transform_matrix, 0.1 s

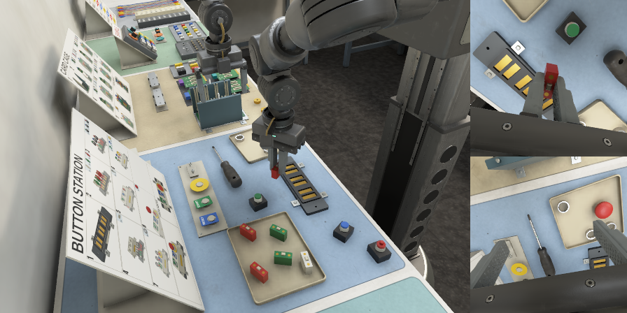R 468 -196 172, 0 0 -100, -100 7 0, 110. L 437 72 90, 0 0 -100, 55 -84 0, 13. Base. Camera 723 616 617, -25 -74 -62, -92 37 -8
right matrix: -0.068 -0.998 0.000 0.468 -0.998 0.068 -0.002 -0.196 0.002 0.000 -1.000 0.172; gripper: 0.110
left matrix: 0.837 0.547 0.005 0.437 0.547 -0.837 -0.001 0.072 0.004 0.003 -1.000 0.090; gripper: 0.013
base: 0.000 0.000 0.000

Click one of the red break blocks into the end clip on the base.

right matrix: -0.068 -0.998 0.000 0.467 -0.998 0.068 -0.001 -0.196 0.001 0.000 -1.000 0.171
left matrix: 0.989 0.148 -0.003 0.391 0.148 -0.989 0.003 0.027 -0.002 -0.003 -1.000 0.080; gripper: 0.000
